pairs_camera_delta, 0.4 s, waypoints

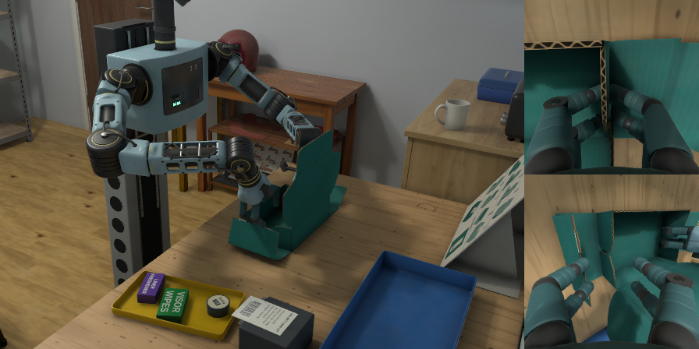R 3 95 1415, 24 63 74, 51 -73 45, 53, tips 19 -35 131, 19 35 131, -19 35 131, -19 -33 131. L 131 98 1670, -2 91 41, 56 -33 76, 0, tips 18 2 128, 19 -12 125, -19 -6 124, -19 8 124. Base. Camera 798, 3 -91 -42

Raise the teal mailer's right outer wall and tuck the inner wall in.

R: position x=-14 y=+45 z=-15 rotation rx=+26.2 ry=+9.0 rz=-16.3 grip=-2 thumb thumb_x=+0 thumb_y=+1 thumb_z=+0 index index_x=+0 index_y=-1 index_z=+0 middle middle_x=+0 middle_y=-1 middle_z=+0 ring ring_x=+0 ring_y=-3 ring_z=+0 | L: position x=+0 y=+7 z=+4 rotation rx=+0.4 ry=-0.1 rz=+0.4 thumb thumb_x=+1 thumb_y=+2 thumb_z=+1 index index_x=+0 index_y=+11 index_z=-5 middle middle_x=+0 middle_y=+9 middle_z=-4 ring ring_x=+0 ring_y=-10 ring_z=-5
